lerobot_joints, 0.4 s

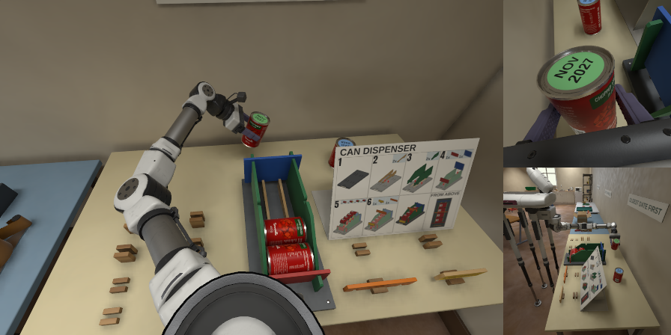R joints -41 76 73 69 66 80 66, 867 -74 166, 1 -74 -67, -100 -1 0, 74. Torso joints 661. Base. Head -5 48. Camera 249 -7 651, 67 -6 -74, -9 -100 0
{"j1.pos": -41.2, "j2.pos": 75.5, "j3.pos": 72.6, "j4.pos": 69.2, "j5.pos": 66.4, "j6.pos": 79.5, "j7.pos": 65.7, "grip.pos": 68, "t1.pos": 660.9, "forward.pos": 0.0, "left.pos": 0.0, "turn_left.pos": 0.0, "pan.pos": -5.1, "tilt.pos": 48.0}

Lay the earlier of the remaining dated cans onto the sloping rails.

{"j1.pos": -42.8, "j2.pos": 88.6, "j3.pos": 75.7, "j4.pos": 81.7, "j5.pos": 70.6, "j6.pos": 84.8, "j7.pos": 49.8, "grip.pos": 59, "t1.pos": 661.0, "forward.pos": 0.0, "left.pos": -0.1, "turn_left.pos": 0.0, "pan.pos": -5.2, "tilt.pos": 48.0}
